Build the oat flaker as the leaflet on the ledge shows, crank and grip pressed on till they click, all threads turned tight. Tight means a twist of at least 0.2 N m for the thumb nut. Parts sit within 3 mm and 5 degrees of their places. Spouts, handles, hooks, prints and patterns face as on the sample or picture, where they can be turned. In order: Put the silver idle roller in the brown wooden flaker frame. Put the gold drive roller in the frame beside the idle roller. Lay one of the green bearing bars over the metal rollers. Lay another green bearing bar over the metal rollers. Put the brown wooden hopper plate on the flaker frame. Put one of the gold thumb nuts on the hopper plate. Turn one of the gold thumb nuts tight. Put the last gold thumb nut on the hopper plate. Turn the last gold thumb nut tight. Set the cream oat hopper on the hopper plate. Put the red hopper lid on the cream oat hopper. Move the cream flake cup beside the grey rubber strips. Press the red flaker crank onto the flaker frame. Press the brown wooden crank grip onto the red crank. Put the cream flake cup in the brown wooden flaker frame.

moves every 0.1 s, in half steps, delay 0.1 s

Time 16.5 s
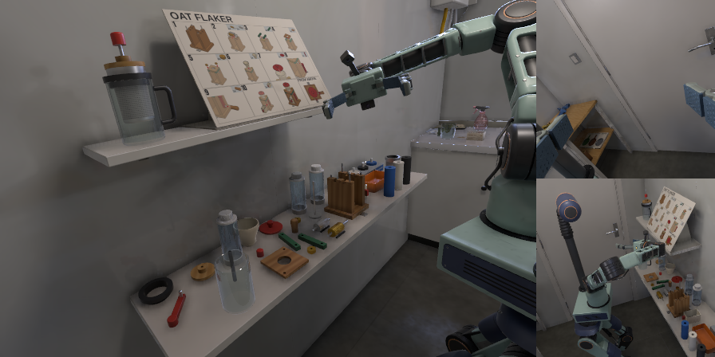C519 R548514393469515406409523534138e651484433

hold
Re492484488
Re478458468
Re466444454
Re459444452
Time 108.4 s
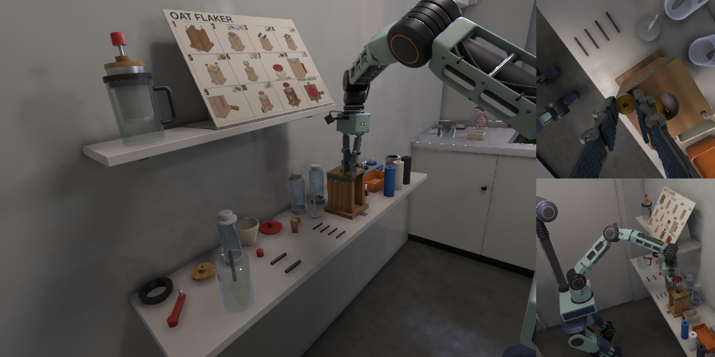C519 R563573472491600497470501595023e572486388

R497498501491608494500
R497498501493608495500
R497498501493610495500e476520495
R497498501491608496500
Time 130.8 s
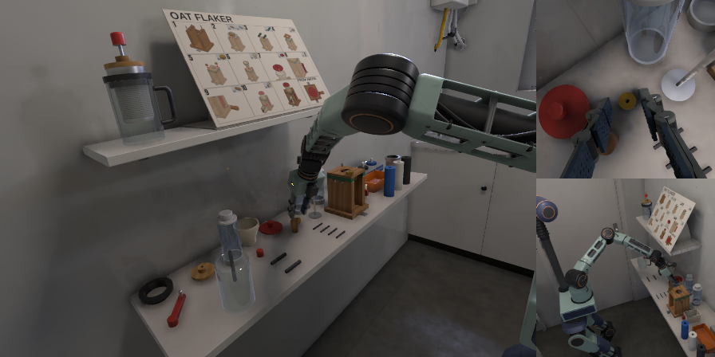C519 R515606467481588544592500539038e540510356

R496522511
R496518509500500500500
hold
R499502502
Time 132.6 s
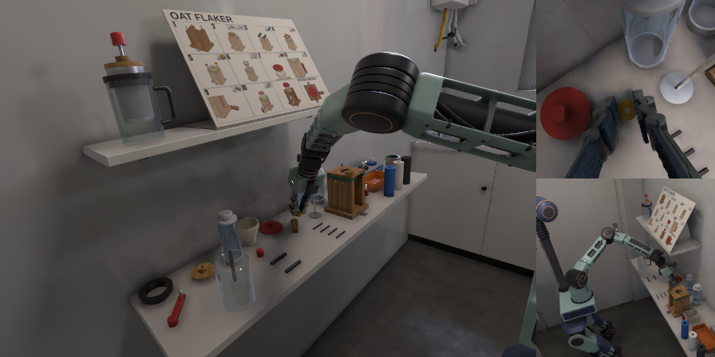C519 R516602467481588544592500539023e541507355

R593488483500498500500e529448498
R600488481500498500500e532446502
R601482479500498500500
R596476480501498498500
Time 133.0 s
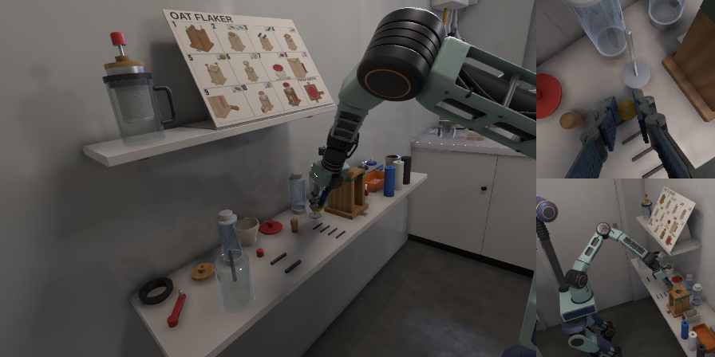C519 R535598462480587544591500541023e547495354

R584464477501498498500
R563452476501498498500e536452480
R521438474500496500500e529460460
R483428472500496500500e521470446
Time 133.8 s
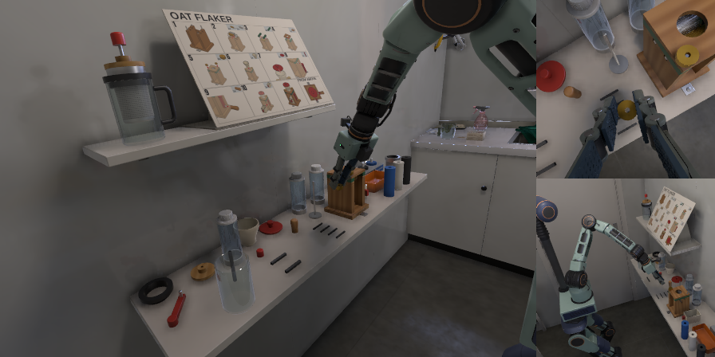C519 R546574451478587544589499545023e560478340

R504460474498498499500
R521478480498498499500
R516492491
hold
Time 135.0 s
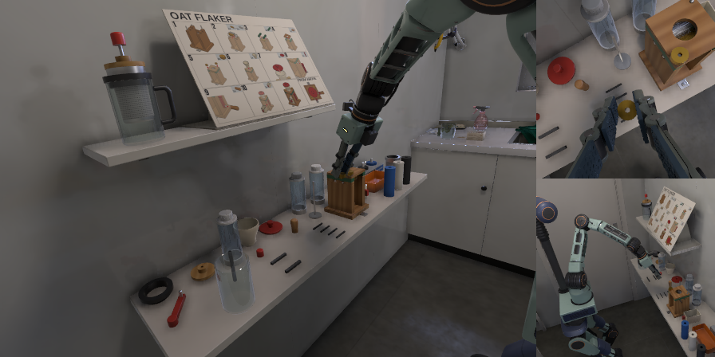C519 R550565447478588543588500547023e566475334

B496472500
B495469500
B495467500
B495465500
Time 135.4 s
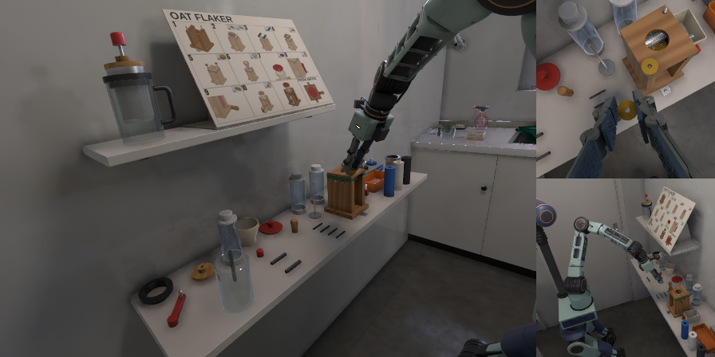C519 R561565454478588543588500547023e576475341

B495464500
B495465500
B495466500
B495468500
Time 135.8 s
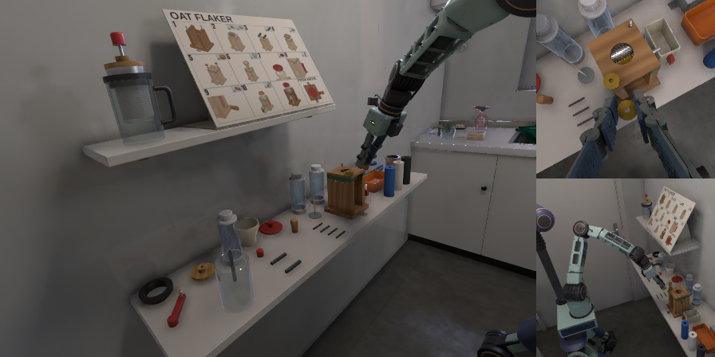C519 R574565463477588543588500547023e589475350

B496471500
B496475500
B497480500
B498485500
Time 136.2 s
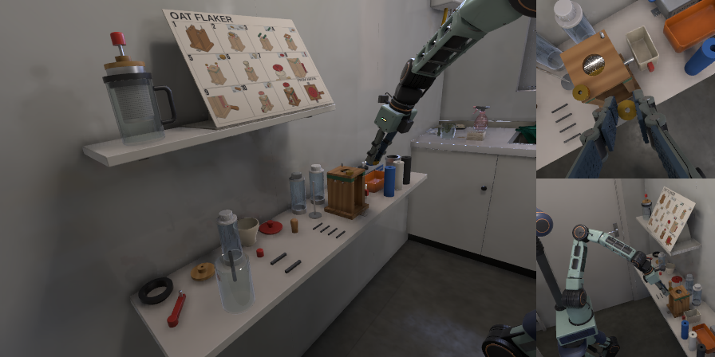C519 R584565470477588542588500547023e600474357

B499490500
hold
hold
hold
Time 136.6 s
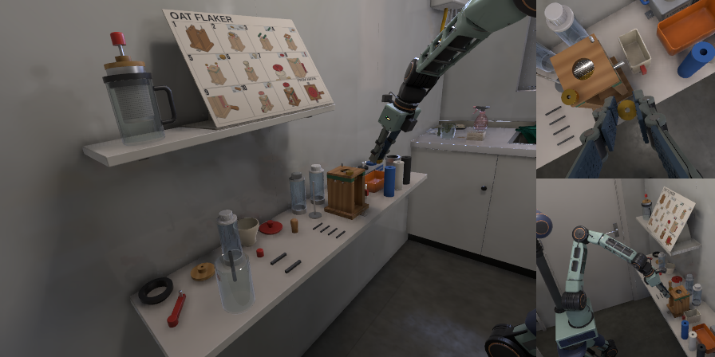C519 R587565473477588543588500547023e604474360

hold
hold
R489500513
R474498528
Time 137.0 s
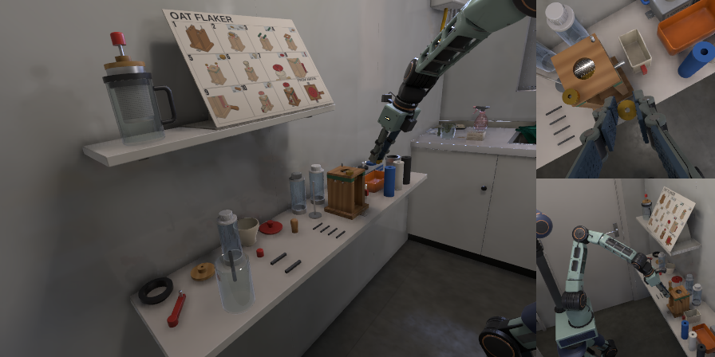C519 R586565473478588543588500547023e604475359

R459494544
R449488553
R442486561
R438488564
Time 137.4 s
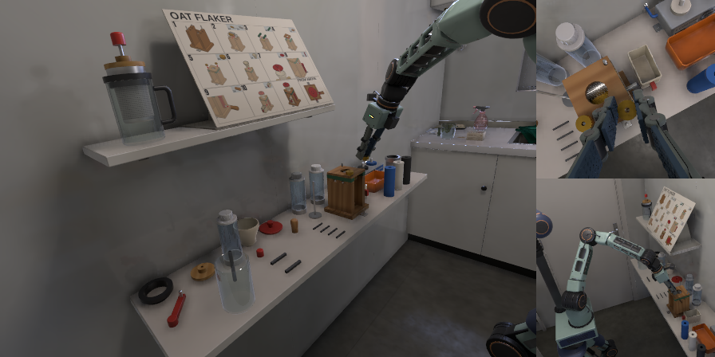C519 R577563483478588542588499547023e598479367

R442498561
R448506555e472540549
R462512541
R478516524
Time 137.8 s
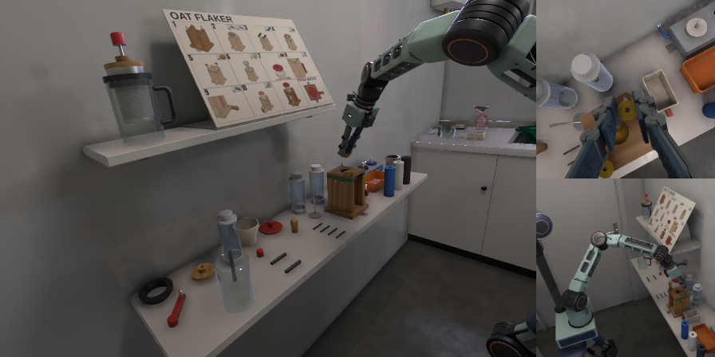C519 R565563496478588542588499547023e592488379

R491508512
hold
hold
hold
R500502500
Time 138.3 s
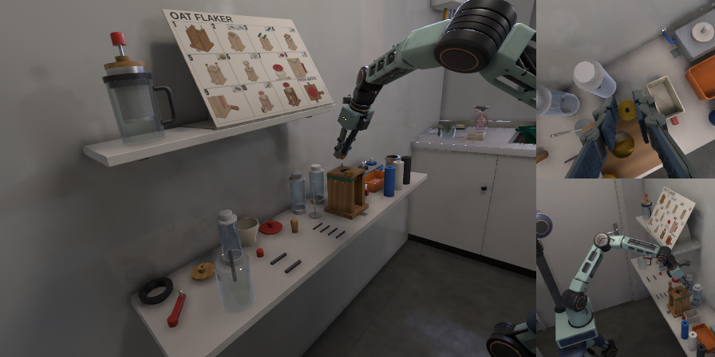C519 R563565498478588543588499547023e590491382

R500508500
R500512500
R500510500
R502510501
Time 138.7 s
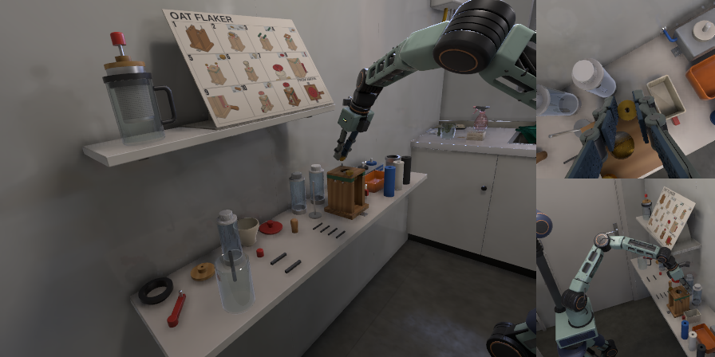C519 R563566498478588543588499547023e590491382

R502510501
R500510500
R500510500
R500510500
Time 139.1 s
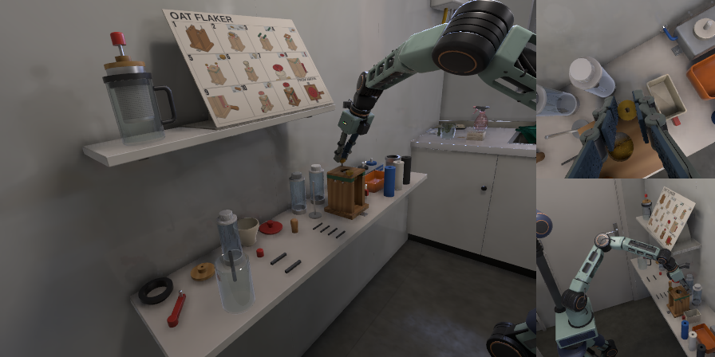C519 R563569498478588543588499547023e590492382

R500510500498500499500
R500510500
R498510499
R499510497
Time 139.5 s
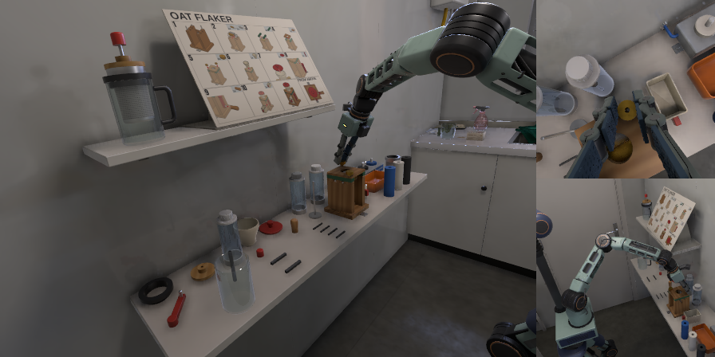C519 R563571498478588542588499547023e589492383

R500500500
hold
hold
R499500497
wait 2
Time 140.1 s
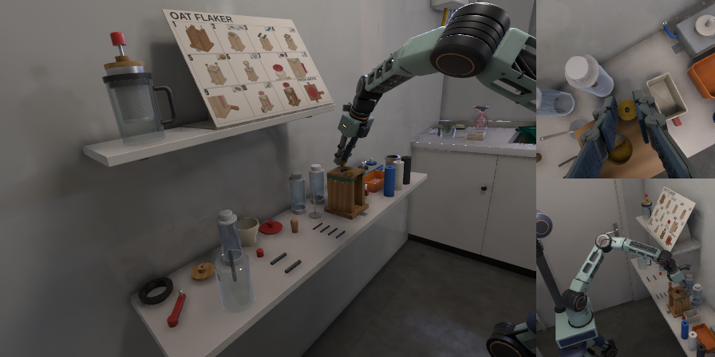C519 R563571498478588542588499547023e589493383

R499500497500500500513
hold
hold
hold
hold
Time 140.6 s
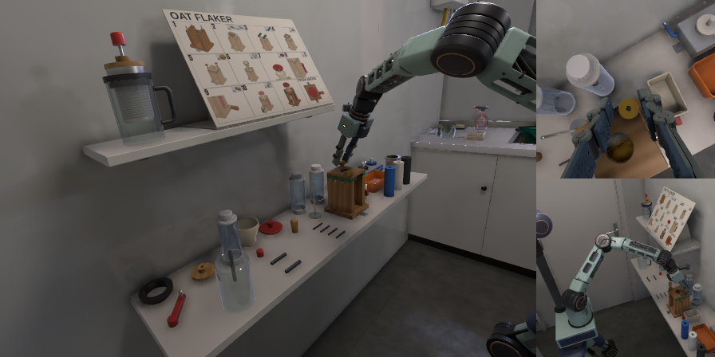C519 R563571498478588542588499547036e589492383

R501500503497498497500
R502500501491494494500
R500502500485492490500
R500502500482488486500
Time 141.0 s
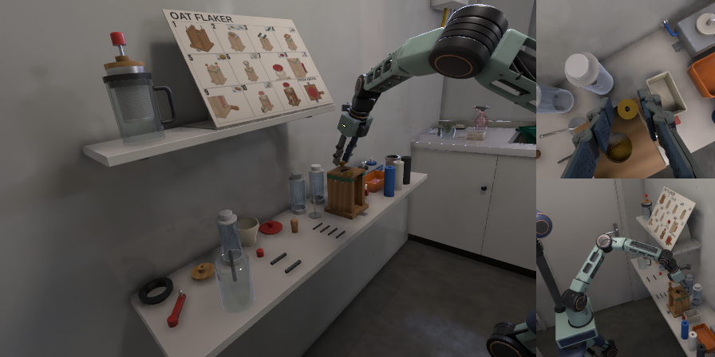C519 R563571498479589539587499549036e589493385

R500502500478486485500
R502502501478486485500
R501502503478486485500
R498502499476486484500
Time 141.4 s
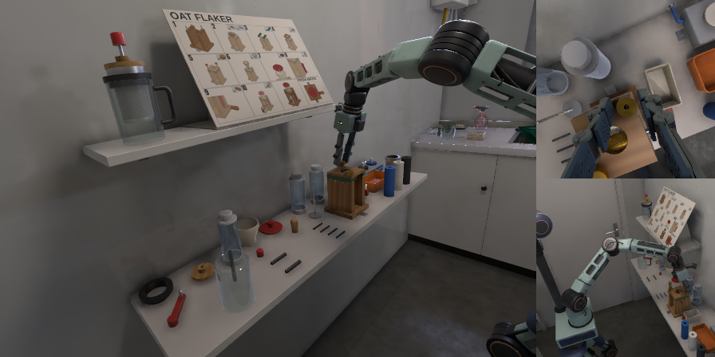C519 R563571498487596524582497557036e590497396

R500502500478486485500
R500504500480486486500
R500502500485490490500
R500502500490494494500
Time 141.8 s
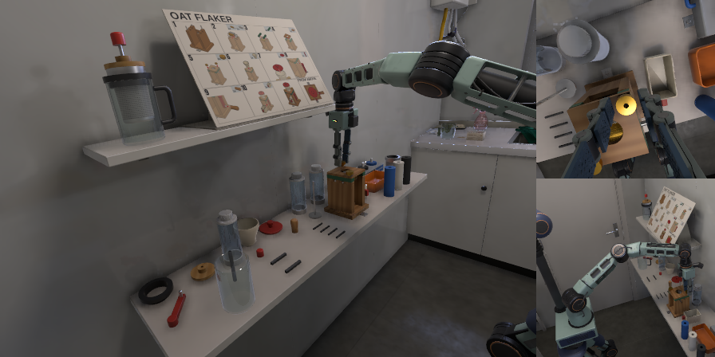C519 R563572498498600507575497566036e593505410

hold
hold
hold
R500500500499456502497
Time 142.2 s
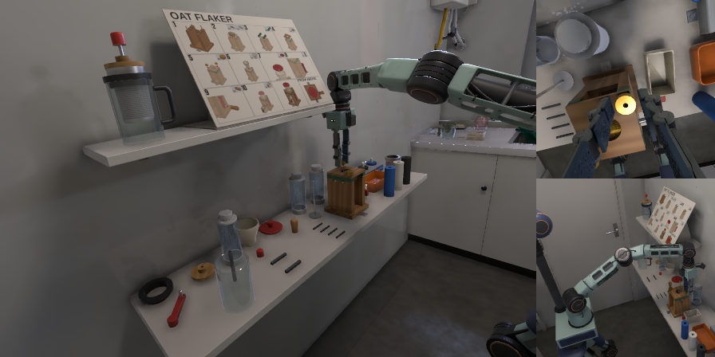C519 R563572498501600502573498568036e595507415

R500500500499412502500
R500500500500398500500e503496503
R500500500500398500500
R499500502500398500500
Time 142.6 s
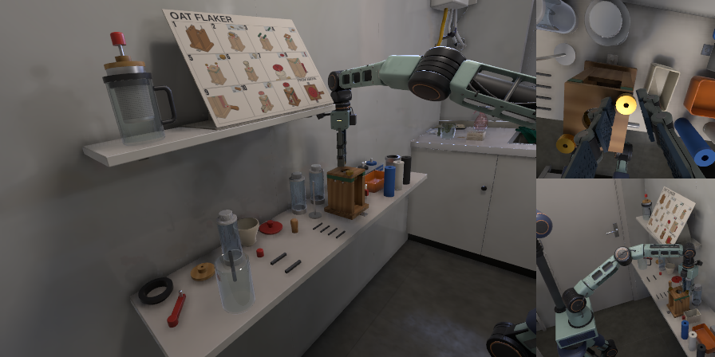C519 R563572498500600502530499595033e596506415

R502498501499396502500
R498500499499396502500
R498502499500396500500
R500500500500398500500e506498507
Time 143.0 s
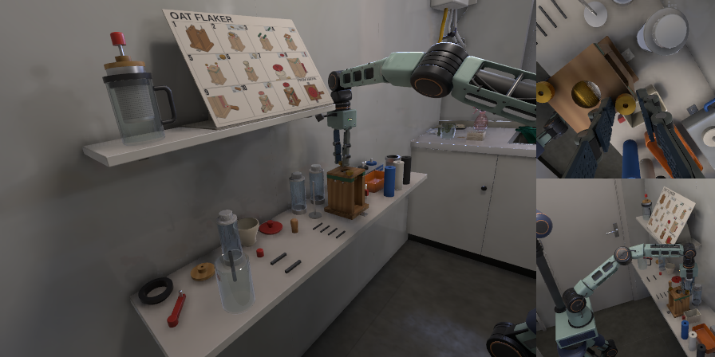C519 R563572498499600501454499589033e598504417

R500498500499398502500
R500500500499398502500
R500500500500402500500
R500500500500426500500
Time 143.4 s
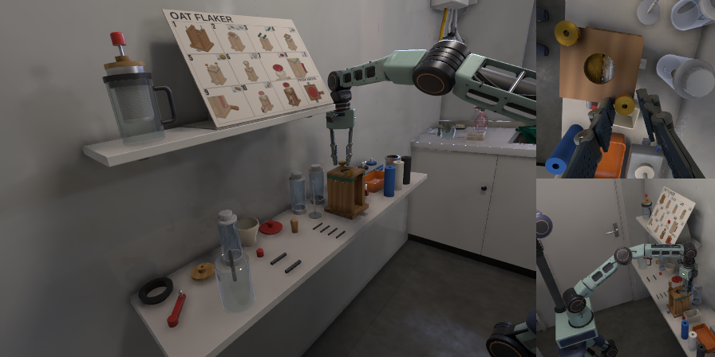C519 R563572498499600500405499530033e600502418

R498500499500452500500
R500500500500464500500
R500500500500466500500
R500500500499468502500
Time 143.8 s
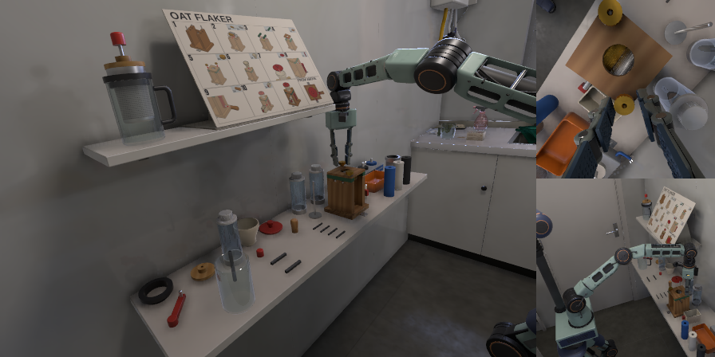C519 R563572498500600500401500486033e601502419

R500500500500468500500
R500500500500466500500e497504501
R498500499500466500500
R500500500500466500500
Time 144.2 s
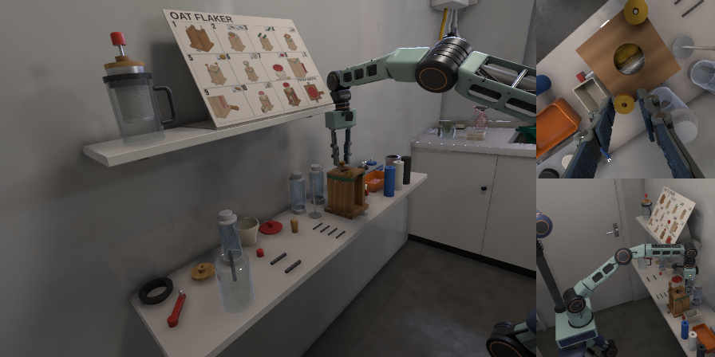C519 R563572498500600500408500462033e602502420

R502500501500466500500
R500500500500468500500
R500500500500462500500
R500500500500438500500
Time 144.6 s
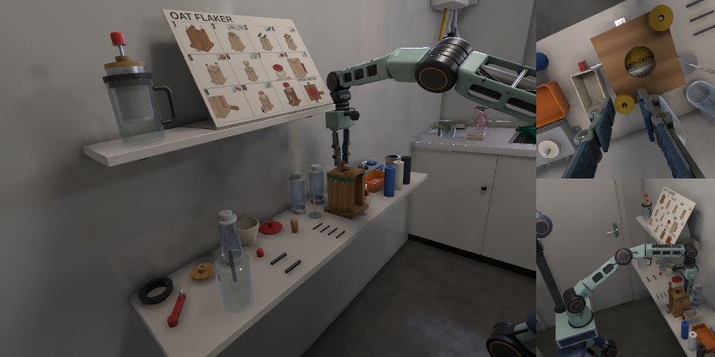C519 R563572498500600500421500439033e602501420

R500500500497412501500
R500500500497400501500
R500500500499398502500
R500500500501398503500e502492501
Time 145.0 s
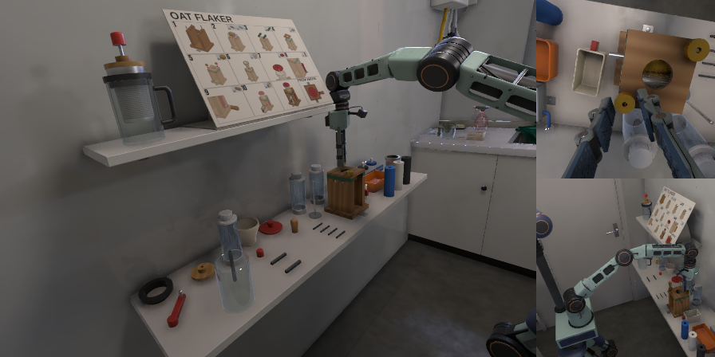C519 R563572498501600499469499405033e604501422

R500500500500396500500
R498500499500398500500
R500500500499398502500
R502500501499398502500
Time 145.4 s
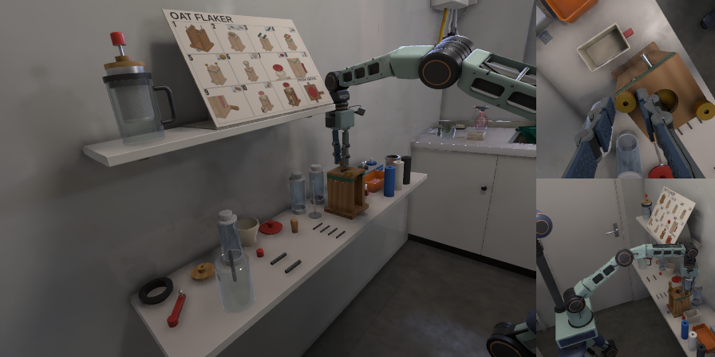C519 R563572498502600500545499411033e606500423

R500500500499398502500
R498500499500398500500
R500498500502398501500e506490500
R499500502499398502500
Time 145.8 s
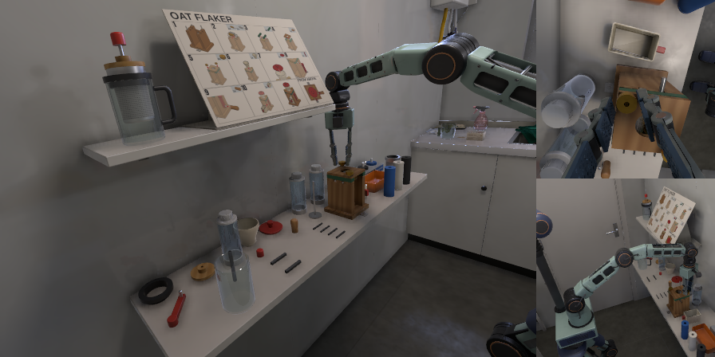C519 R563572498502600501595499468033e608498424

R500500500499404502500
R500500500499440502500
R500498500500480500500
hold
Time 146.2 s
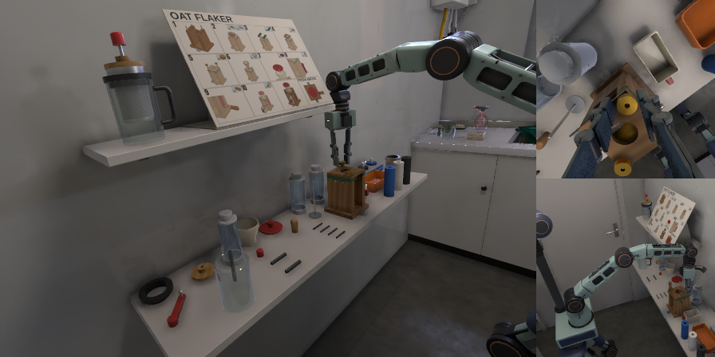C519 R563572498501600501595499531033e611496425

R500502500500500500484
hold
hold
hold
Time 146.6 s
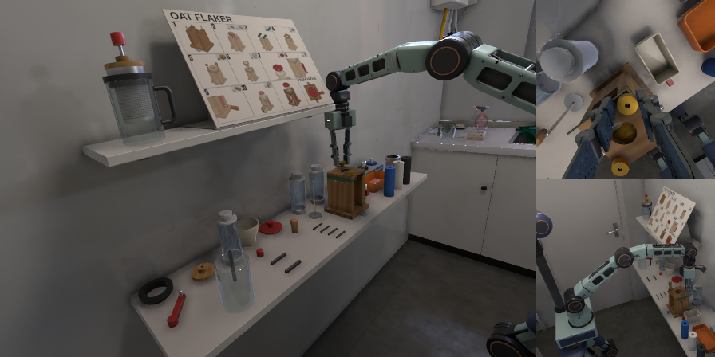C519 R563572498501600501594499533028e610496425

hold
hold
R496498499500508500500
R496500499500546500504
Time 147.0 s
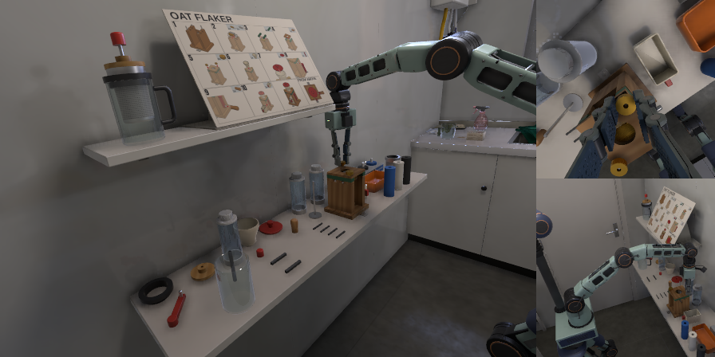C519 R563572499501600501594499533024e611496425

R496500499500586500500
R496500499500602500500e482508491
R496500499501606498500
R494500498501608498500
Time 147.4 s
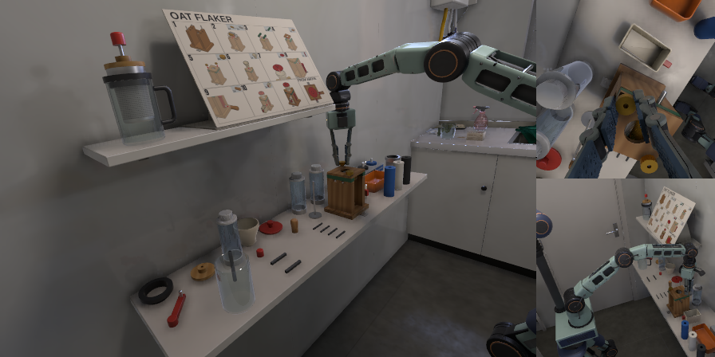C519 R563572499501600501598499481024e609497424

R496500499501608498500
R496498500502610501500
R496498500503610499500
R496498500501608498500
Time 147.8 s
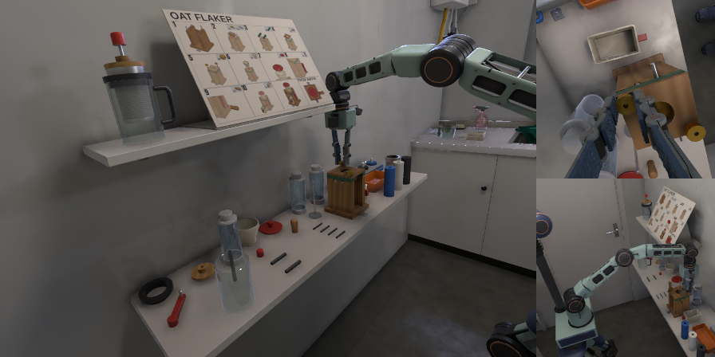C519 R563572498502600500553499416023e606499423

R496498500500606500500
R496498500502608501500e487506490
R496498500503608499500
R496498500503608499500
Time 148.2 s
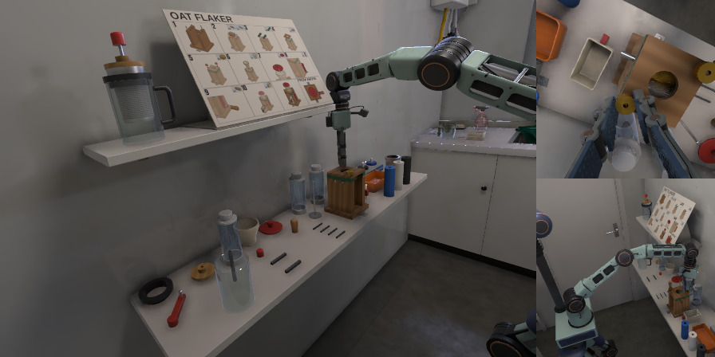C519 R563572498501600499476499403023e604501422

R496498500503608499500
R496498500503608499500
R496498500500608500500
R496498500500606500500
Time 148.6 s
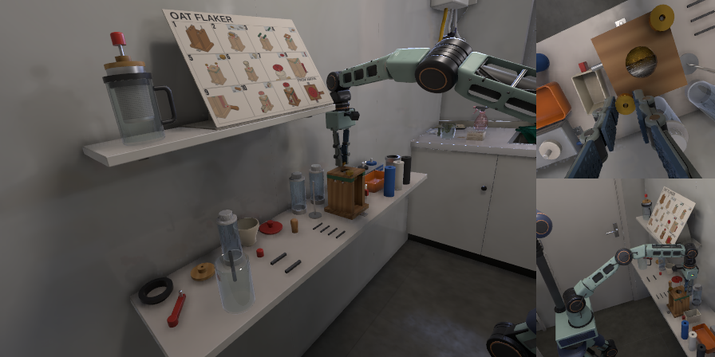C519 R563572498500600499413500451023e602502420

R496498500503606499504e483508489
R496498500503608499500
R495498502501608498500
R495498502501608498500
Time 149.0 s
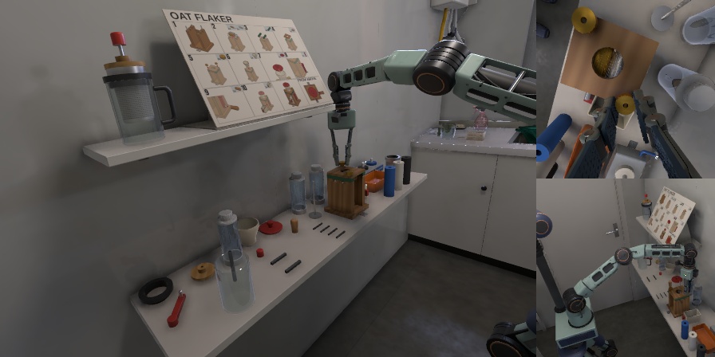C519 R563572498499600500404499529023e600503418

R495498502503608499500
R495498502503608499500
R497498503502608501500e486512492
R497498503502606501500
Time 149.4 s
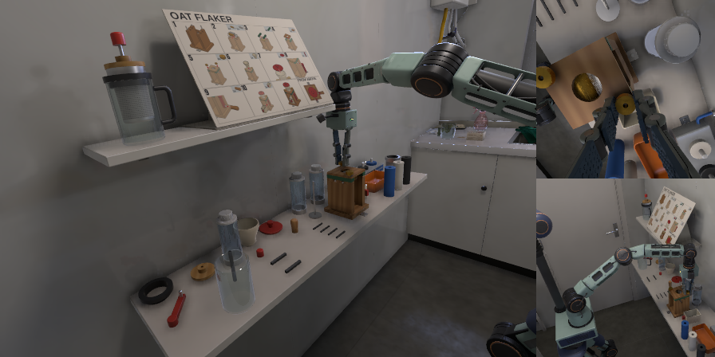C519 R563573498500600500455500590023e598504418

R497498503503606499500
R497498503503608499500
R497498503503610499500
R497498503503608499500
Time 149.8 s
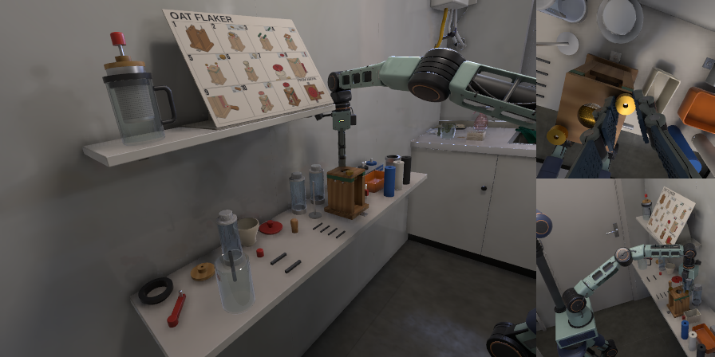C519 R563573498500600501533499594023e596506416

R497498503503600499500
R497498503503562499500e491512501
R497498503503524499500
hold
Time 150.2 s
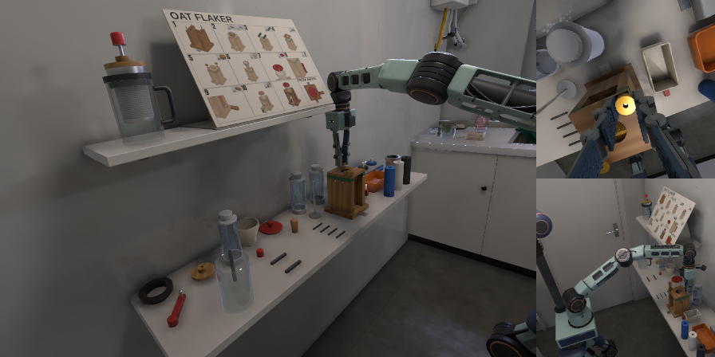C519 R563573498500600501584499554023e595508416

hold
R500500500500500500500
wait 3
R500500500500500500511
hold
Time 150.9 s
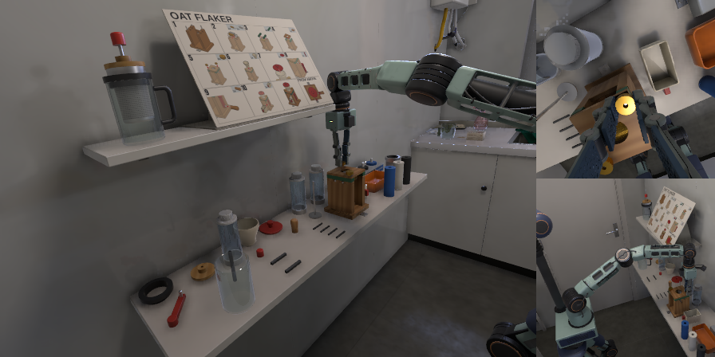C519 R563573498501600501586499552023e594509416

hold
hold
R500500500500498500500
R499500502500464500500
